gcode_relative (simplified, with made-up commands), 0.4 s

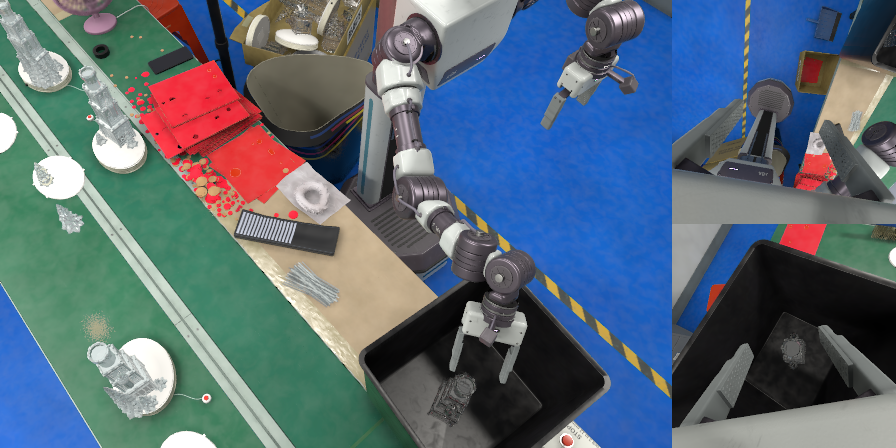R 727 -520 352, 39 -47 -79, -77 -64 0, 89. L 443 -51 546, 0 0 -100, 0 -100 0, 104. Camera 772 -922 1436, -39 30 -87, 60 80 1

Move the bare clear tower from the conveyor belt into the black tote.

T1 G91 G1 X-0.3 Y0.2 Z2.4
